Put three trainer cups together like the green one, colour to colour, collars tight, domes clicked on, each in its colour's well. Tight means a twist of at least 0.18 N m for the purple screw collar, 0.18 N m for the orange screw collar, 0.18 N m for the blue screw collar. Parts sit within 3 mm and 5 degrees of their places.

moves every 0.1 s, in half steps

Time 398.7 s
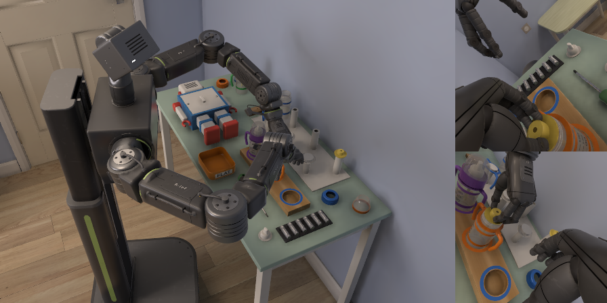C542 R542737495500600500557500583081t513493604i518585605m503585605r489586602l476584588e496689409 L540751532500600500457500590018t512479605i520448606m505448605r491464547l482465543e482692607

L498498499t500501500i500498500m500498500
L498496499t500501500i500497500m500497500e501494498
L498490499t500502500i500497500m500497500e501492498
L496470499500502500500t501507500i500490500m500491500r500501503l500500501e501484496
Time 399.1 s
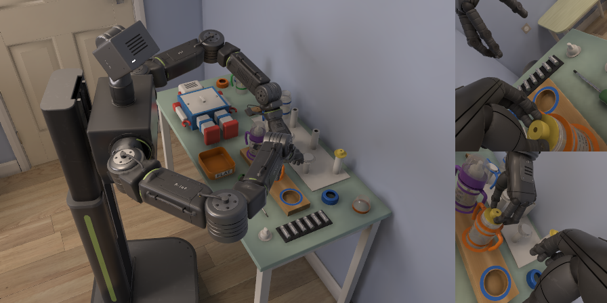C542 R542737495500600500557500583081t513493604i518585605m503585605r489586602l476584588e496689409 L540751532500600500457500590023t512481605i520445606m505445605r491464547l482465543e482691607

L493450495500506500500t501505500l500502505
L482450480500510500500t501503500r500502504
L470464462500516500500t500499500i500499500m501499500r500501504l500501502
L451496440500522500500t500504500i500495500m501495500r500500503l501500501
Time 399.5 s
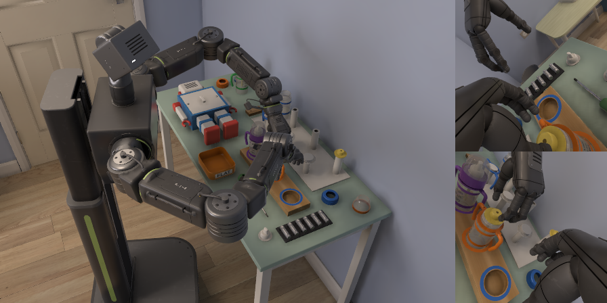C542 R542737495500600500556500583081t513493604i518585605m503585605r489586602l476584588e496689409 L538744530500600500461500592036t513485605i520437606m505437605r491466551l481467547e482688607

L438524424500528500500t500507500i500493500m500492500r500499503l501500501
L429546414499530502500m500493500r500500502l501501502e529518464
L428558411499532502500r500500502l500500501e535524454
L428564411498534499500l500500501e534526451
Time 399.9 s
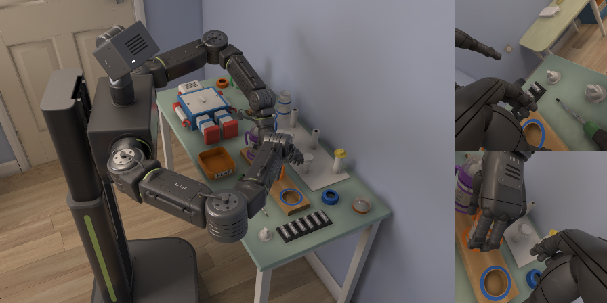C542 R542737495500600500557500583081t513493604i518585605m503585605r489586602l476584588e496689409 L528749517500600501477499597049t512492605i520430606m505430605r491466554l482468549e486690601

L427568413498534499500r500500501
L429570414498534499500l500500501
L432572417500532500500
L440572429500530500500
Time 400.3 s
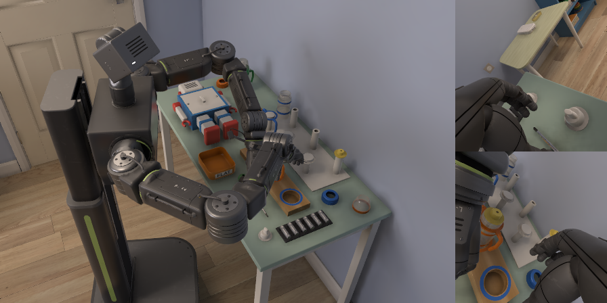C542 R542737495500600500557500583081t513493604i518585605m503585605r489586602l476584588e496689409 L516761502500600500496500600050t512492605i520430606m505430605r491466555l482468550e492696592

L451568444499526502500
L468548466498518499500
hold
hold
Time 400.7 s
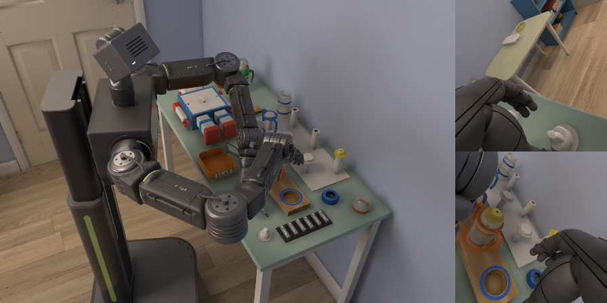C542 R543737495500600500556500583081t513493604i518585605m503585605r489586602l476584588e496689409 L510770495500600500507500600050t513492605i520430606m505430605r491466555l482467550e495702585

hold
hold
hold
L495514502
L494530504t500498500i500502500m500503500
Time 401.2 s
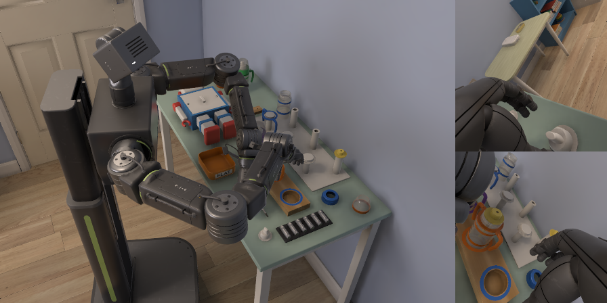C542 R542737495500600500557500583081t513493604i518585605m503585605r489586602l476584588e496689409 L510771495500600500508500600050t513492605i520430606m505430605r491466555l482467550e495702585

L494548504t500495500i500504500m500505500
L497556503m500505500
L497552501t500496500i500505500m500505500
L497540501500500500500t500496500i500506500m500505500
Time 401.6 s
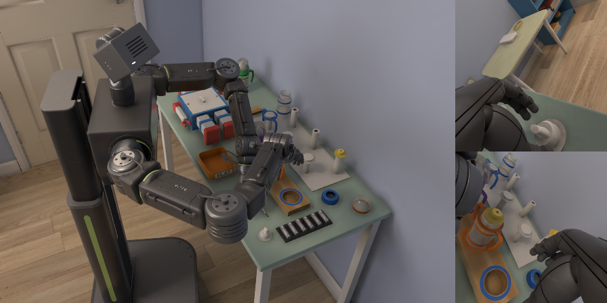C542 R542737495500600500557500582081t513493604i518585605m503585605r489586602l476584588e496689409 L510779495500600500508500600040t513488605i520434606m505435605r491466555l482467550e495708585

L497526501t500496500i500506500m500505500
L497516501t500496500i500507500m500505500
Lt500495500i500507500m500505500
Lt500495500i500507500m500505500
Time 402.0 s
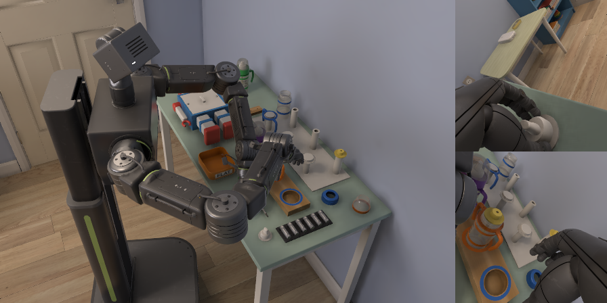C542 R542737495500600500556500583081t513493604i518585605m503585605r489586602l476584588e496689409 L510783495500600500508500600029t513483605i520442606m505442605r491466555l482467550e495710584

Lt500498500m500505500
Lt500498499i499503499m500501499
Lt501492498i499505498m500502498r500500499l501500499
Lt501486497i499506498m500503498r500500497l501500498
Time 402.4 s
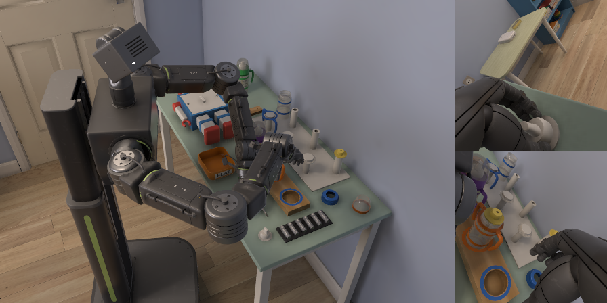C542 R542737495500600500557500583081t513493604i518585605m503585605r489586602l476584588e496689409 L510783495500600500508500600026t513483605i520445606m505444605r491466555l482468550e495710584

Lt501485497i499507498m500505499
L497492501l501500498
L499460502r500500498l501500498e502472505
L500422504m500505498r500500498e501452513
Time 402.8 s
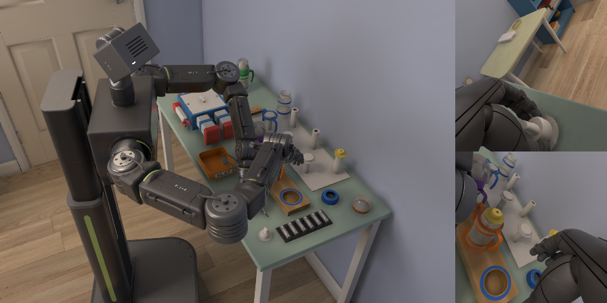C542 R543737495500600500556500583081t513493604i518585605m503585605r489586602l476584588e496689409 L510781495500600500508500600025t512482604i520445606m505444605r492466552l483467547e495709584

L505386509e498436521
L510368517r500500498l500500498e493434528
L522364530e486436535
L532368545e479442541
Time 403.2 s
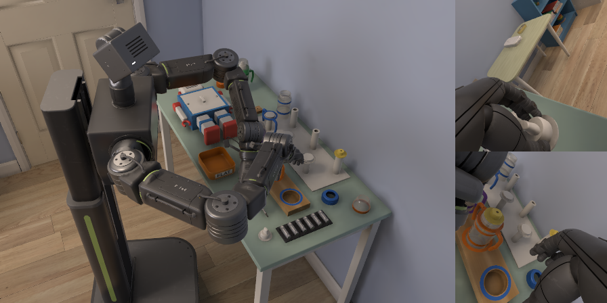C542 R542736495500600500556500583081t513493604i518585605m503585605r489586602l476584588e496689409 L512762498500600500508500600025t512482604i520445606m505444605r492466550l482467545e494698589

L546382563r500499498l500499499
L559398579
L573420593
L582442603
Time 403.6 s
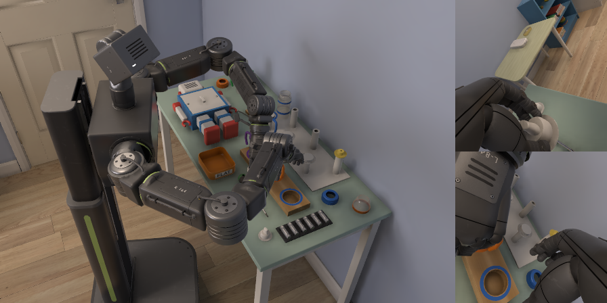C542 R542736495500600500557500583081t513493604i518585605m503585605r489586602l476584588e496690409 L521744509500600500508500600025t512482604i520445606m505444605r492465548l482466544e489693597

L586464609r500499499l500499499e485502528
L586482609
L572506595
L554524575
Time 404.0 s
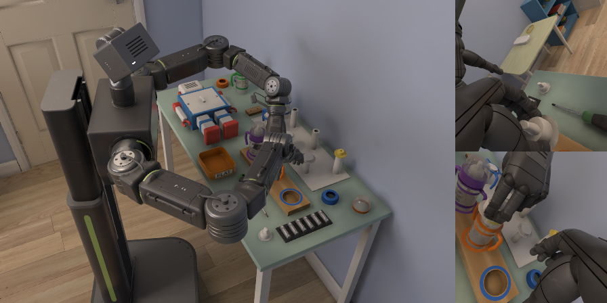C542 R542736495500600500557500582081t513493604i518585605m503585605r489586602l476584588e496689409 L535740526500600499508501600025t512482604i520445606m505444605r492464548l482466543e487694601

L534526546
hold
hold
hold
